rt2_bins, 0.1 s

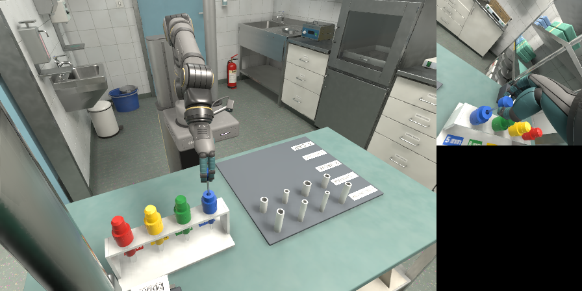R 598 -123 235, 8 -6 -99, 95 -31 10, 19, tips 12 23 104, 18 55 105, 3 55 105. Base. Camera 978 -251 595, -76 31 -58, 40 92 -3

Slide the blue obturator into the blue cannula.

0 128 128 119 128 128 128 241 128 128 128 128 128 128 128 128 128 128 128 128
